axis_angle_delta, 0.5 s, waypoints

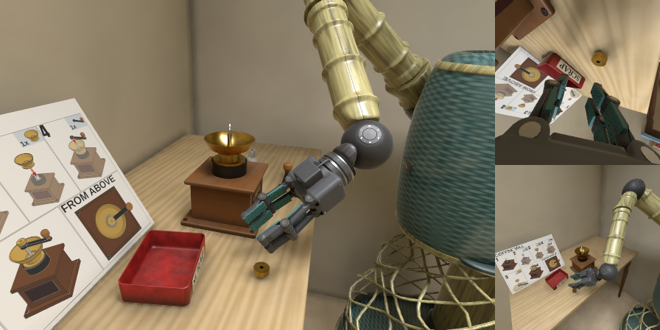R 564 345 91, 74 38 -56, -56 81 -19, 42. Camera 558 778 388, 8 -92 -39, -99 -10 3

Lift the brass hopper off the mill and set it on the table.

position: 0.3 -3.0 4.9; rotation: -0.82 -0.18 0.54 43.8
